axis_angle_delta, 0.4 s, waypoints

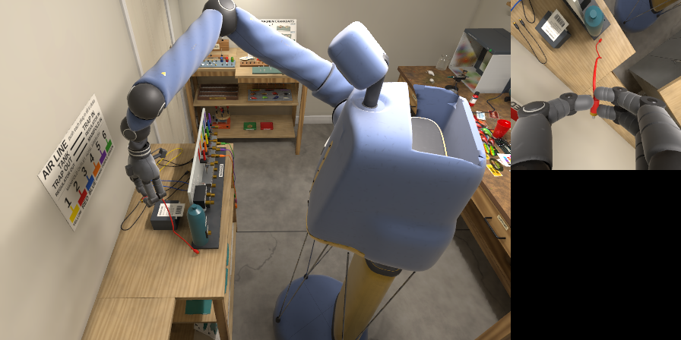R 669 291 1298, 5 9 -99, -89 45 0, 2, tips 0 -15 159, 15 7 161, -15 12 160. Base. Camera 143 859 2076, 21 -70 -69, -96 -28 0

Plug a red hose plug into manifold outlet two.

position: 0.6 -0.5 1.8; rotation: 0.05 -0.05 -1.00 11.8; gripper: 0.0; thumb: 0.0 1.4 -0.8; index: 0.0 -1.2 -0.7; middle: 0.0 -1.1 -0.6
base: 0.0 0.0 0.0
